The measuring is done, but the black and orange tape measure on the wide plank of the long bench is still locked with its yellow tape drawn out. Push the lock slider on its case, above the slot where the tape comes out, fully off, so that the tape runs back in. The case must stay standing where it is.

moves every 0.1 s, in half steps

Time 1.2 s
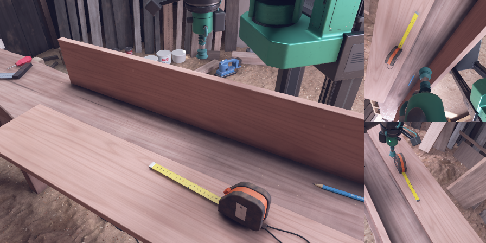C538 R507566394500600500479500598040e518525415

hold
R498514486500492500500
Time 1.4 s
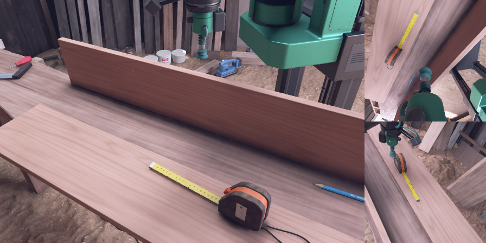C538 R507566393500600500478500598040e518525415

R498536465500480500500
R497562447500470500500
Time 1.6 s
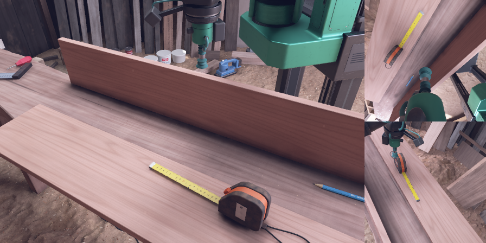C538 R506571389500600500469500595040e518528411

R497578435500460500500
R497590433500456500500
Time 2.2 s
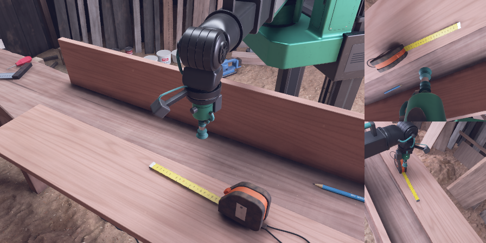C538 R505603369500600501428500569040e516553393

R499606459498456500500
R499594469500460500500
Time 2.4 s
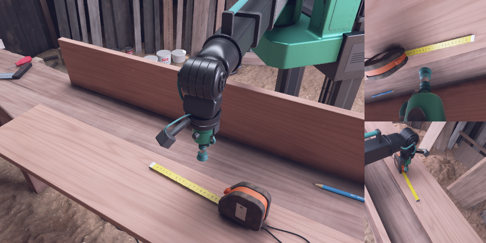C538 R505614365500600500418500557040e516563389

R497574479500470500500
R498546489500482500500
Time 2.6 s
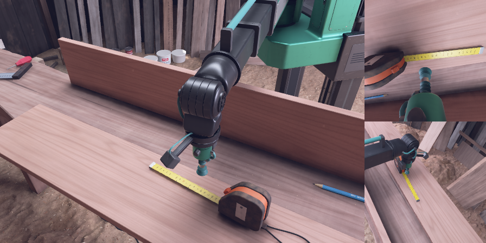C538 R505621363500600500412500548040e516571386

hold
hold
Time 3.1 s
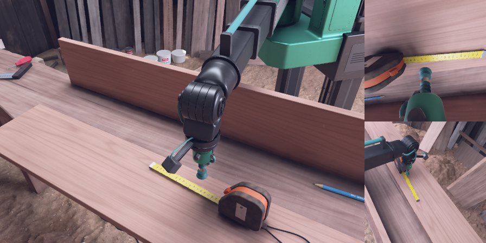C538 R505622363500600500412500547040e516573386

R505530495
R510552491
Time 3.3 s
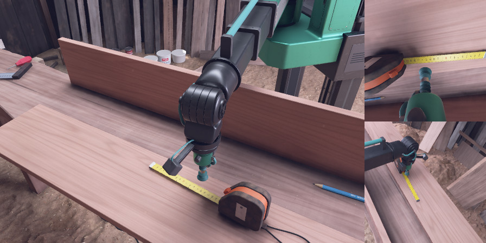C538 R506625363500600500412500547040e516575385

R510556489
R508544491
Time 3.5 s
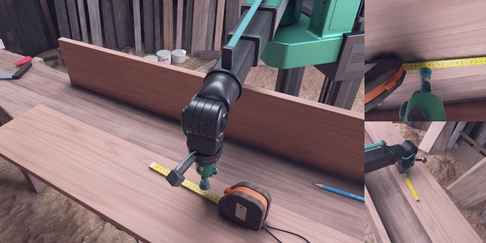C538 R507631361500600500412500547040e517580384

R505524497
R512496492
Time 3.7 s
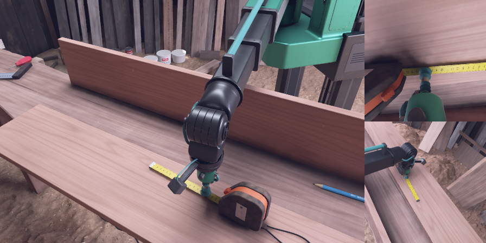C538 R507634361500600500412500547040e517583383

R546444465
R565410452
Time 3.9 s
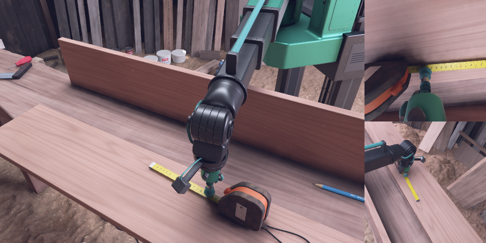C538 R511629358500600500412500547040e521579381

R511436494
R449478538
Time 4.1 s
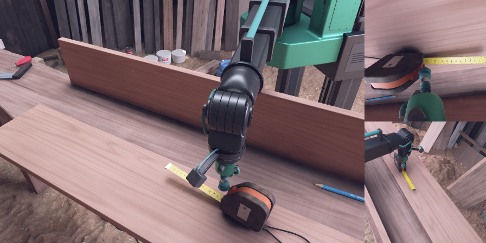C538 R514621356500600500412499547040e523572379

R451498536
hold
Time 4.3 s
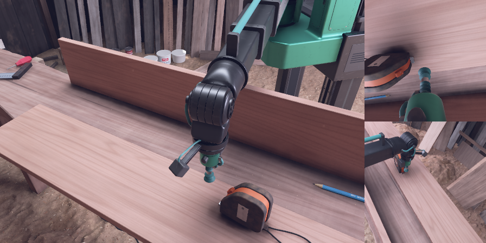C538 R508621360500600500412500547040e518572383

R498500500
R498500500
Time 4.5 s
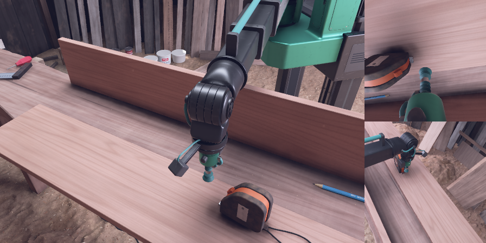C538 R508621360500600500412500547040e518572383

hold
hold
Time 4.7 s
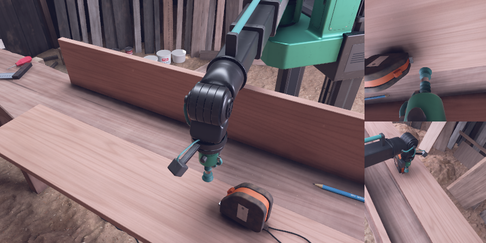C538 R508621360500600500412500547040e518572383

R493478505
R484446513
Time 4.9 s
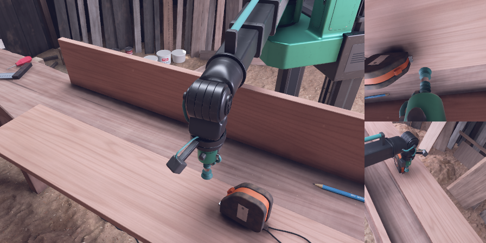C538 R507618361500600500412500547040e518570383

R481426517
R484426513
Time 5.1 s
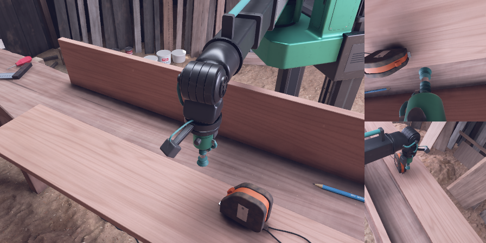C538 R505609363500600500412500547040e516563385

R491448507
hold
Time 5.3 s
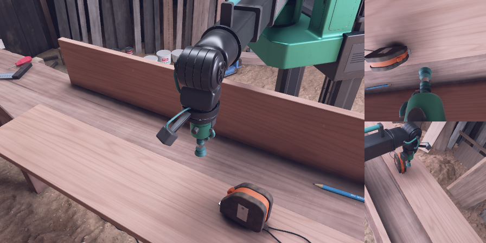C538 R504605363500600500412500547040e515558386

R500496500
hold
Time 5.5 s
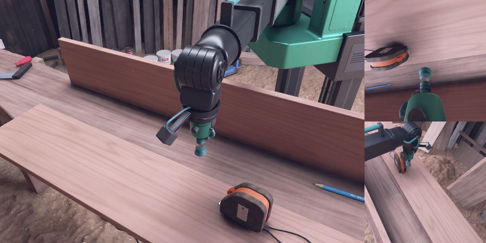C538 R504605363500600500412500547040e515558386

hold
hold
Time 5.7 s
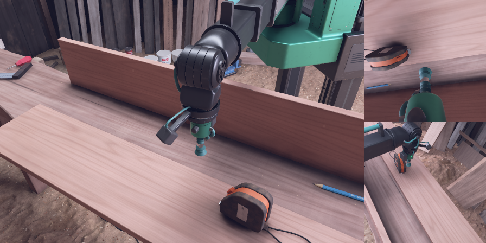C538 R504605363500600500412500547040e515558386

hold
hold
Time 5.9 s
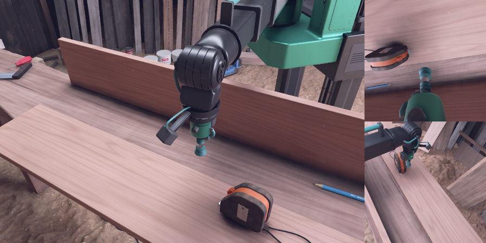C538 R504605363500600500412500547040e515558386

hold
hold
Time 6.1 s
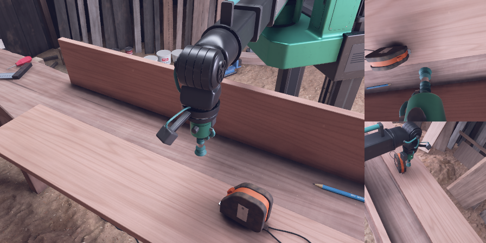C538 R504605363500600500412500547040e515558386

done
